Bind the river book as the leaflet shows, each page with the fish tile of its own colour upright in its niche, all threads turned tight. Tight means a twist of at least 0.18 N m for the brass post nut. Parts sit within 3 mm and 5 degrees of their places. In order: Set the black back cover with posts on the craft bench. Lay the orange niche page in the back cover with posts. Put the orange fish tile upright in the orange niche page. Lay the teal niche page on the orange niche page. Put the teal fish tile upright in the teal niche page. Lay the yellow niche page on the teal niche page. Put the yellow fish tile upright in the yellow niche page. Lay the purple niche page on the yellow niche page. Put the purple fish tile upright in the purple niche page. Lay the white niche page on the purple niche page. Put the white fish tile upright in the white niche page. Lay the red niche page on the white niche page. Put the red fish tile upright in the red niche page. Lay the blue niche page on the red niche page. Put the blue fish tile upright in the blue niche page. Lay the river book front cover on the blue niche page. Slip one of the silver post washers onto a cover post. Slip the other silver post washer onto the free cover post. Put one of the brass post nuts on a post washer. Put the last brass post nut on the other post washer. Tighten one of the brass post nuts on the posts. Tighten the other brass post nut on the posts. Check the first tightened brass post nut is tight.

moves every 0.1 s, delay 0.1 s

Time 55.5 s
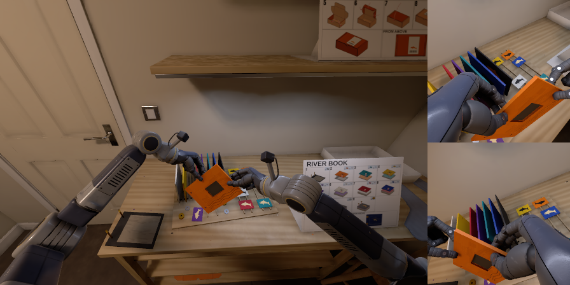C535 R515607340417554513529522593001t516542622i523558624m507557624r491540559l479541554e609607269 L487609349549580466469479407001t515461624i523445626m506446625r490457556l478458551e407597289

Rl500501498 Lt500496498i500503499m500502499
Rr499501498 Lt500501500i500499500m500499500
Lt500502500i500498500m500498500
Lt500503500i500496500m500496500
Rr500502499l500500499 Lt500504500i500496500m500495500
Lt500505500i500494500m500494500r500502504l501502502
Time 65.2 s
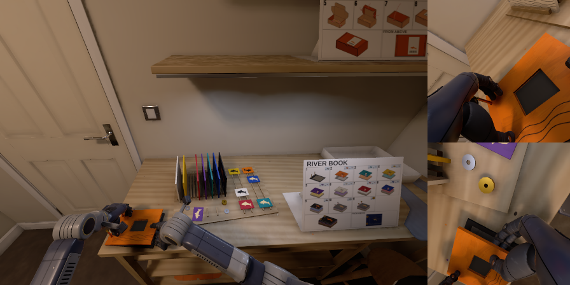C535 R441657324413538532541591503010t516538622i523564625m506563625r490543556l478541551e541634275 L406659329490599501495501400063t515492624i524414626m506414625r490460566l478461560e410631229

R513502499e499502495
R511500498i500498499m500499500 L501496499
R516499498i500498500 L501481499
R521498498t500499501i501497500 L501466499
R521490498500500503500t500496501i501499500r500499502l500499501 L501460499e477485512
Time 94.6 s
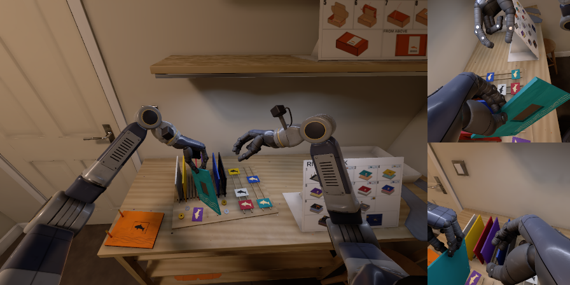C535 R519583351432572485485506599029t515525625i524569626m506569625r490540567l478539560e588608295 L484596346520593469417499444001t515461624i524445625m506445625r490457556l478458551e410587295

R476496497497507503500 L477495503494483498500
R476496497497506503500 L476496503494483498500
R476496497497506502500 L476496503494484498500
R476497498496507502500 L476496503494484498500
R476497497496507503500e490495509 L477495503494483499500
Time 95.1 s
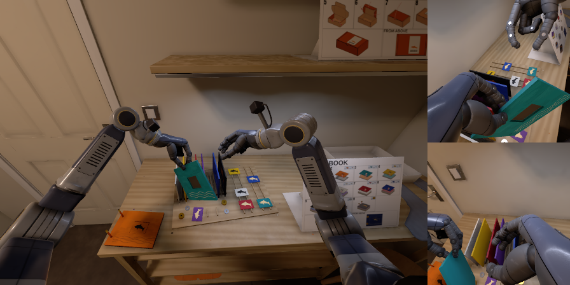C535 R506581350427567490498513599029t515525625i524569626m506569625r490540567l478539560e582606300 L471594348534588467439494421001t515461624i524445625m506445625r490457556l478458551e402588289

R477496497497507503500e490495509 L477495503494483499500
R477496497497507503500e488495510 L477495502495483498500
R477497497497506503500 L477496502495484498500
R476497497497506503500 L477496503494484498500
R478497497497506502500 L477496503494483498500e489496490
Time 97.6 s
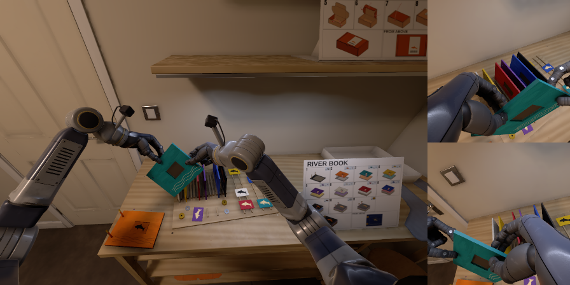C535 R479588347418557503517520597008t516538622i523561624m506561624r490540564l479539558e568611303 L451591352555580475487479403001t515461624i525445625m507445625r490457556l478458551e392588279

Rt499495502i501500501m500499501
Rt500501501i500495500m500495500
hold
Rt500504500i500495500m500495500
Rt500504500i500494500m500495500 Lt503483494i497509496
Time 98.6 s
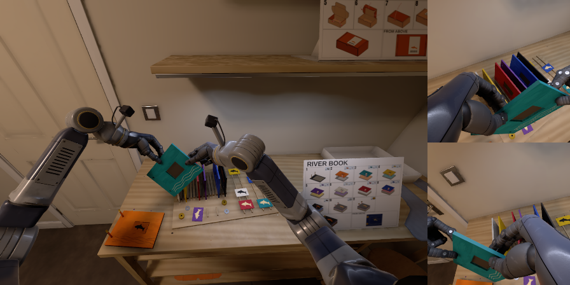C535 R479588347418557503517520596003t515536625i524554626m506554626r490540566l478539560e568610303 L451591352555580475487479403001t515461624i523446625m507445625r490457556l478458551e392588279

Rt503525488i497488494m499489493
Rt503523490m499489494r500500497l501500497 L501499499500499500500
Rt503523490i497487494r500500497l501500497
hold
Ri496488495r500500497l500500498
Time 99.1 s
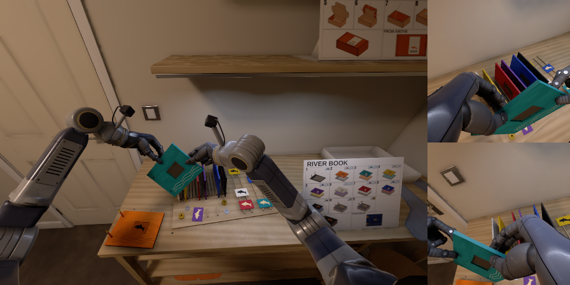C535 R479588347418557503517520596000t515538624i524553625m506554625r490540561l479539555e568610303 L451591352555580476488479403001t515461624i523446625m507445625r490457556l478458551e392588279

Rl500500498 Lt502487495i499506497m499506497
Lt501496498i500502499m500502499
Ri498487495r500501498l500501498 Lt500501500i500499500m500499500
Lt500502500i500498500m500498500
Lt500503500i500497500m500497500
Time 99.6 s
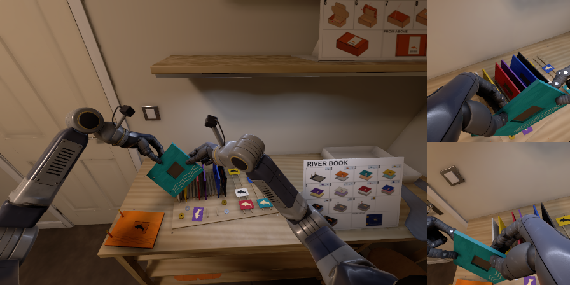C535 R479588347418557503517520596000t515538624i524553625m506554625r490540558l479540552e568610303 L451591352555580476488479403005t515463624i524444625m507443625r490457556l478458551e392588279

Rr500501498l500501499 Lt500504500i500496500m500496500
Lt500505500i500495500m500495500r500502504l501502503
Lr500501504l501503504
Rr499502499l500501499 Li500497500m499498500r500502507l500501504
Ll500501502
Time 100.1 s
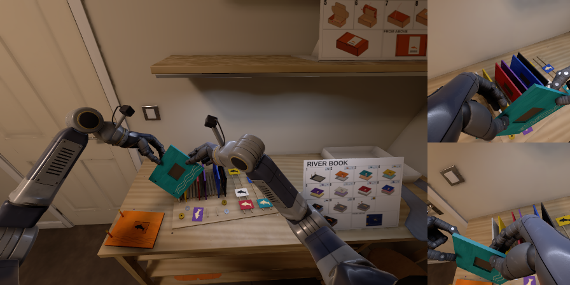C535 R479588347418558503517520596000t515538624i524553626m506554624r490542556l478541551e568610303 L451591352555580476488479403015t514469624i524439625m507438625r490459560l478460554e392588279

R500501498499501501500 L498499499501501501500t500504500i500495500m499496500r500500504l500500502
R496506495494503505500 L485494499502502502500t500513500i500487500m500487500r500500502
R491512491489505509500e494512492 L470490499503504503500t500520500i500480500m500480500r500500502l500500502
R487514489487506511500e492514490 L462499495504506505500t501520500i500481500m500481500
R486514488486506511500 L460510490506507506500i500488500r500500502l500500502
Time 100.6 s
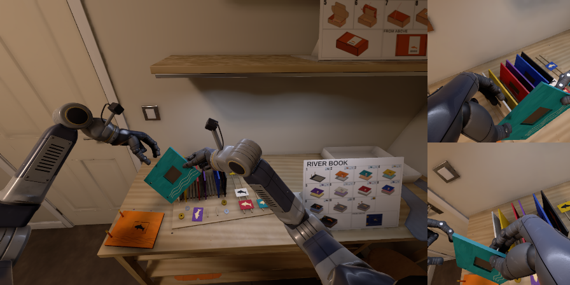C535 R475592344412548501520535591000t515538624i524553626m506554624r490543556l478542551e565615300 L440589351549584476483482403052t515486624i524419625m506419625r490459565l478460557e389586276

R486514489486507511500 L459516488506508507500m500495500
R486514489486507511500 L459516488506508507500t500502500e490507481
R486514489486507511500 L460516488506508507500l501500501e490505481
R486513489486507511500 L460516488506509508500e492505482
R486513488486506511500 L460516488506509508500e493504483
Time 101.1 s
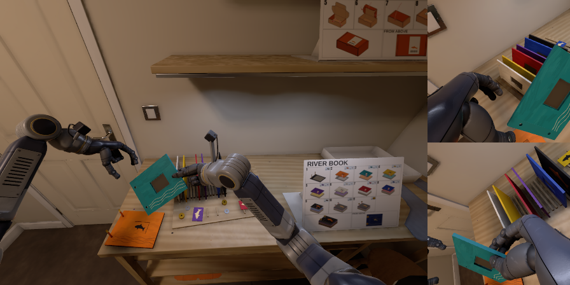C535 R466599339405530502521563575000t515538624i524553626m506554624r490543556l478542551e559623293 L416599345534592480470490405063t515493624i524415625m506414625r490459566l479460559e384590266

R487514488486506511500 L460516488506508507500l500501501e494505483
R486514488487507511500 L461516488507508507500e495506484
R486515488487507511500 L460516488507508507500e496505487
R486516488486506511500 L460516488506508508500e496502487
R487517489486506511500i496487494m499490496 L460516489506508508500e496501488
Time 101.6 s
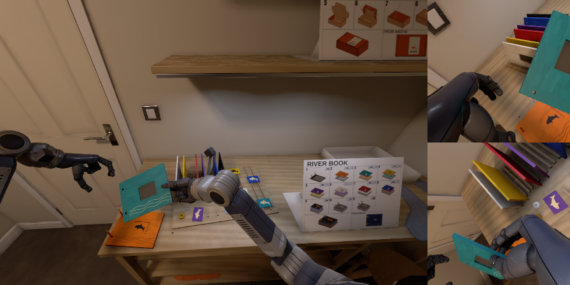C535 R458608333401511509514583553001t515538624i524553625m506554624r490543556l478542551e555630284 L393609340519597487456497410063t515493624i524415625m506414625r490459566l479461560e381593256

R487520489486507511500 L460516489506509507500e497501489
R487523488486507511500 L461517488506509507500e497501490
R487527488486506511500 L463519487507508508500
R487532489486506511500 L468524487506508508500
R488540489487507511500 L485532489505507506500
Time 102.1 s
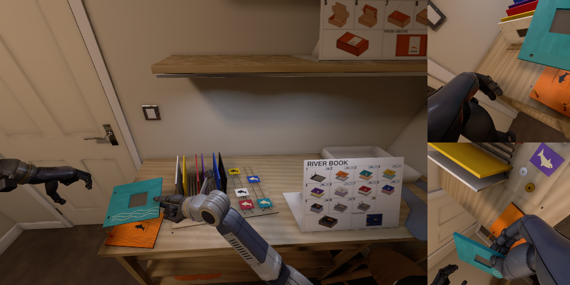C535 R450621328402495521501596527001t515538624i523553625m505553625r490543556l478542551e553637270 L371620334504600497443500418063t515493624i524415625m506414625r490459566l479461560e380595250

R490547490487507511500 L504539492504505504500
R490551490486507511500 L520539495502502503500
R491548491487506510500 L526533497e512523489
R495530494492504506500 L519519498e507512493
hold
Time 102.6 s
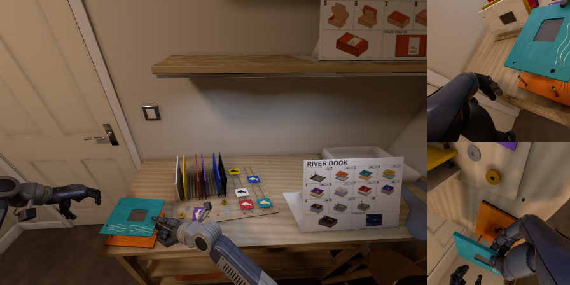C535 R445645324407485534486599506001t515537624i523553625m505553625r490543556l478542551e553640255 L378638332500600500439500421063t515493624i524415625m506414625r490459566l479461560e385607244

R501500499500500501500
hold
hold
hold
hold
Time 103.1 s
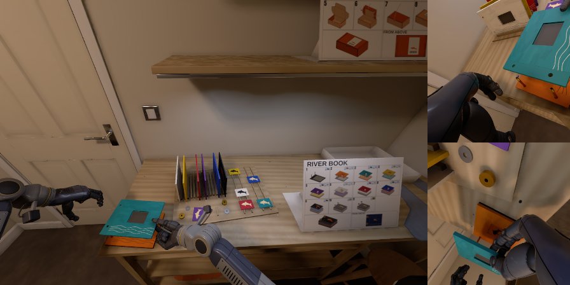C535 R445645324407484534485599505001t515537624i523553625m505553625r490543556l478542551e553640255 L378638332500600500439500421063t515493624i524415625m506414625r490459566l479461560e385607244

R501498500
hold
hold
hold
R496503500500499500500
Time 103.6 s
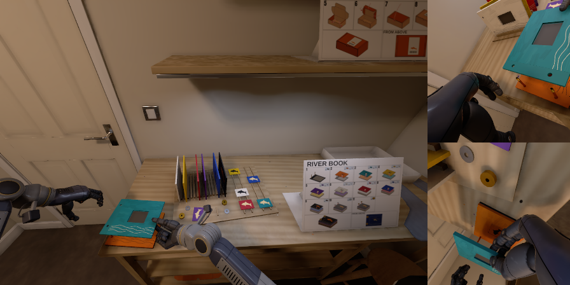C535 R445645324407484534485599505001t515537624i523553625m505553625r490543556l478542551e553640255 L378638332500600500439500421063t515493624i524415625m506414625r490459566l479461560e385607244

R491507501500498500500
R491509501
R495509500
R498506499
L502499499
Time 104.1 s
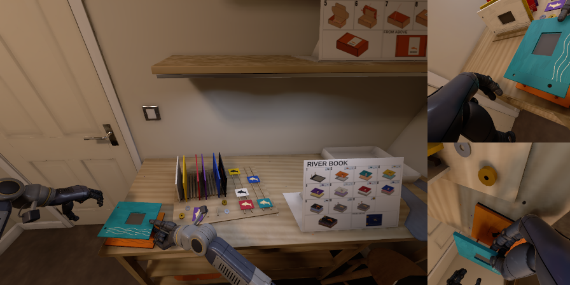C535 R441649325407485533486599505001t515537624i523553625m505553625r490543556l478542551e553640259 L378638331500600500439500421063t515493624i524415625m506414625r490459566l479461560e386607244

hold
hold
R502500499
R502502499500499500500
R501504499
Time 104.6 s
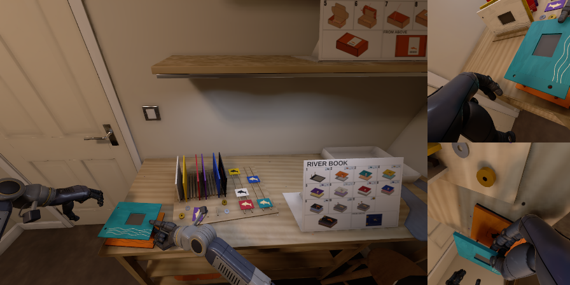C535 R441650325407485532486599505001t515537624i523553625m505553625r490543556l478542551e553640259 L378638332500600500439500421063t515493624i524415625m506414625r490459566l479461560e386607244

R501505500
R501506499
R501506499
Rt503524490i498488495
hold
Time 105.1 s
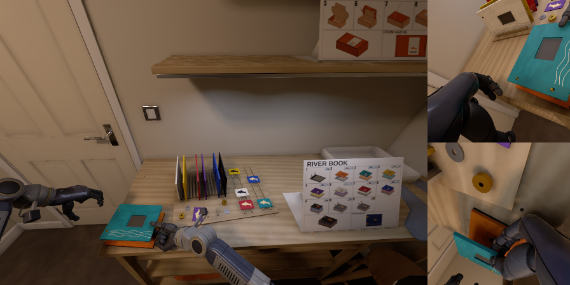C535 R441653325406485532486599505001t515537624i523553625m505553625r490543556l478542551e553640259 L378638332500600500439500421063t515493624i524415625m506414625r490459566l479461560e386607244

hold
L512500498500493501500
L524502497501486502500
L530502496501483503500
L530501496501483503500
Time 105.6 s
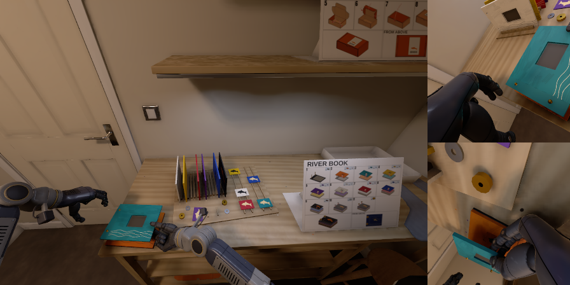C535 R441653325406485532486599505001t514537624i524553625m505553625r490543556l478542551e553640259 L386639331497600500454499411063t515493624i524415625m506414625r490459566l479461560e390614239

L529502497502483503500
L529504497501483503500e514516490
L529507497501483503500
L528509497501484503500
L524514497501486502500
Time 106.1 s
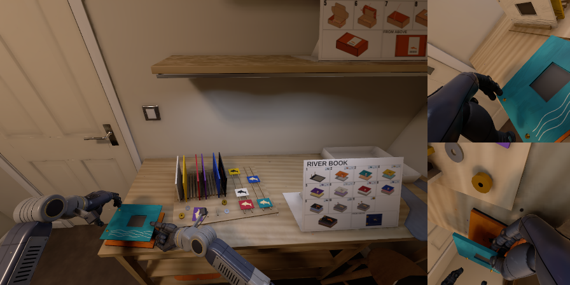C535 R441653325406485532486599505001t514537624i524553625m505553625r490543556l478542551e553640259 L401642330491600501484500401063t515493624i524415625m506414625r490459566l479461560e399623234

L519518497501488501500
R500500499499500497500 L511517498
R500500499498500493500 L504515499500498501500
R500500499499500492500 L501514499
R500500499499500491500t502519492i498492496m500493496 L501512499
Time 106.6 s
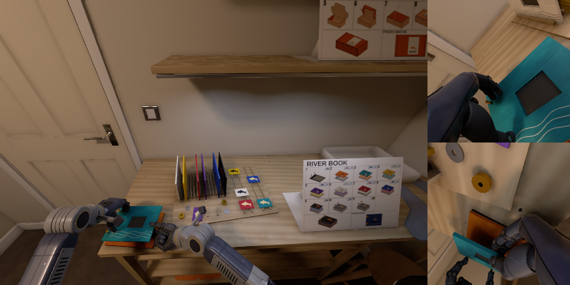C535 R440654325405494532494600503001t514537624i524552625m505553625r490543556l478542551e551639261 L406652329490599501496500400063t515493624i524414625m506414625r490459566l479461560e408630231

R500500499499500488500t501507498i499497499m500498499e495495519 L501506499
R500499500500500485500t500499500i500501500m500501500 L501502499
R501499500500501483500t500498500i500502500m500502500 L501504499
R501499499499501482500t500497500i500503500m500503500 L501507499e500500498
R501499499499500482500t500496500i500504500m500504500e480491519 L501509499
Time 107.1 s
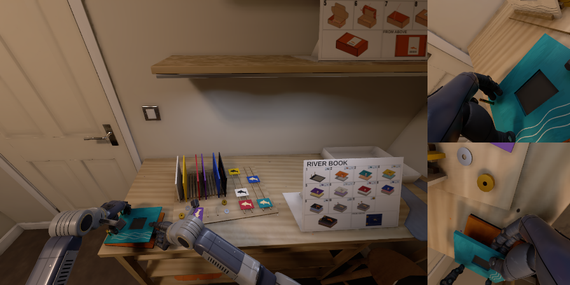C535 R440655325408521533523597502006t515535624i524556625m505556625r490543556l478542551e546636273 L406655329489599501496500400063t515493624i524414625m506414625r490459566l479461560e409631230

R502500499499500483500t500496500i500508500m500506500r500498504l500498504e478492513 L501508499
R506505499499500487500i500508499m500505500r500499504l500499503e485496505 L502504499
R512508499500500490500m501504500r500498507l501498506e494500500
R513506499 L501500499
R511501498500500499500i500499500r500500504l500500503 L501497499
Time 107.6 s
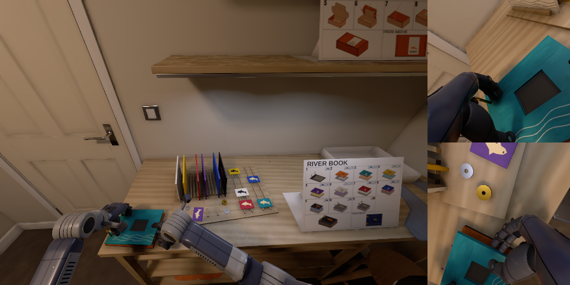C535 R444658325415542532544590501018t515531624i524565625m506563625r490541562l478539556e541634275 L406658329490599501496500400063t515493624i524414625m506414625r490459566l479461560e410631230

R516500498i500498501r500500502l500500502 L501483499
R521498498r500500502 L501469499
R521486498500500504500l501499502 L501463499
R517476499500500507500i500499500r500500502l501500501 L501465500
R510482499500500505500l501500501 L501478500
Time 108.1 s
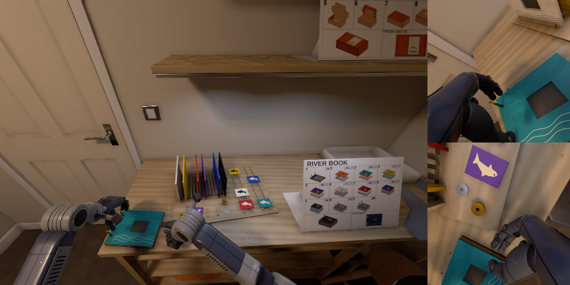C535 R453653324413537532540592501017t515531624i524563626m506563625r490541565l479539559e546637269 L406643329489599501496500400063t515493624i524414625m506414625r490459566l479461560e403627234

L501493499
hold
hold
R501499499
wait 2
R502500499
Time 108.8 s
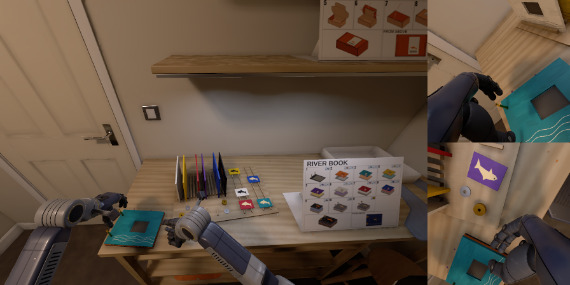C535 R454651324412536532538592501017t515531624i524563626m506563625r490541566l479539559e547637268 L406642329490599501496500400063t515493624i524414625m506414625r490459566l479461560e402626235

hold
hold
hold
R514486504503494496500t500491500i500509500m500509500 L496498500500504499500
R528474508506488492500t500485500i500515500m500515500 L490498500499507499500
R534475510507485490500 L487498500499508499500e488490499
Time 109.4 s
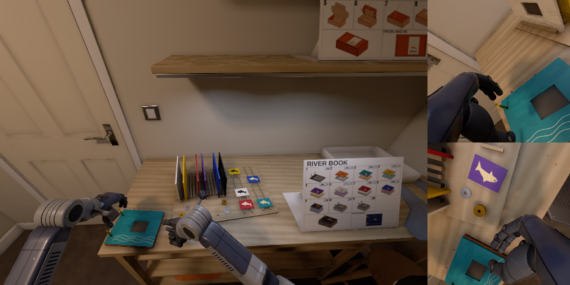C535 R458647325412539528542591506025t515527624i524567626m506567625r490541566l479539559e548637270 L405641329491600501492500400063t515493624i524414625m506414625r490459566l479461560e401625235

R534482510507485490500 L488497501500508499500e488490499
R533487510508485490500 L488497501500508499500
R533491510507485490500 L488497500500508499500
R533494510507486490500e512497507 L488497500500508499500
R533496510507486490500 L487497500500508499500
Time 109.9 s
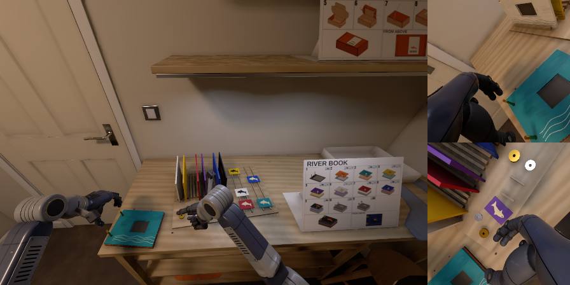C535 R476640331415552509553579531047t515516624i524578626m506578625r490541566l479539559e553636274 L397641330493600501476499403063t515493624i524414625m506414625r490459566l479461560e395620235

R532498509507485490500 L488498500499508498500
R532498509507485490500 L488498500499507498500
R532498509507486490500 L488498501500507499500
R532498509507486490500 L488497501500508499500
R532498509507486490500 L489497500500508499500
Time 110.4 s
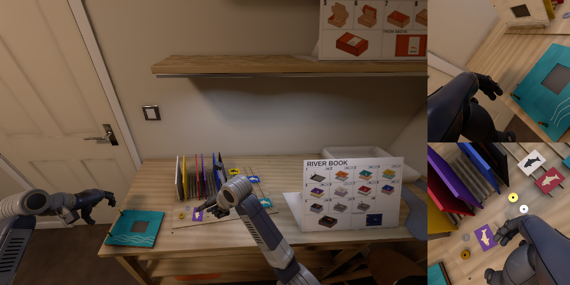C535 R494640336426567495554563556047t515516624i524578626m506578625r490541566l479539559e559635275 L390640331496600501462499407063t515493624i524414625m506414625r490459566l479461560e391616237

R531499509507486490500 L488497500500508499500
R531499509507485490500 L488498501500508499500
R532499509507485490500e515497501 L488498501499508499500
R532499508507486490500e515497500 L488497500499508499500
R531498508508486490500e513498499 L488497500500508499500
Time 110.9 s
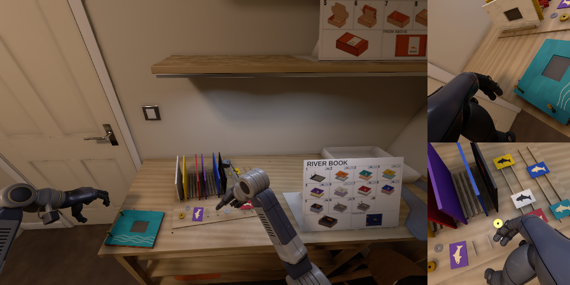C535 R512640341443581487545545577047t515516624i524578626m506578625r490541566l479539559e566634275 L383639331498600500448499415063t515493624i524414625m506414625r490459566l479461560e387611241

R531499508508486490500e512498498 L489498500500508499500
R531499508507486490500 L489497501500507499500
R531501508507485490500 L494497500500504499500
R531503508507485490500
R532505508507486490500
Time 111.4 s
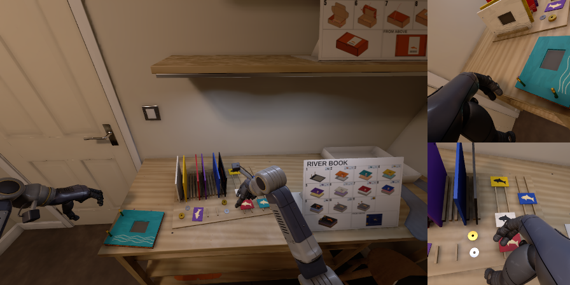C535 R529640346463592486528525593047t515516624i524578626m506578625r490541566l479539559e572633272 L378638332500600500439500421063t515493624i524414625m506414625r490459566l479461560e385607244

R532506508507486490500
R531507507507486490500
R530508507507485491500
R531510507507485491500
R532511507508486490500e508501487
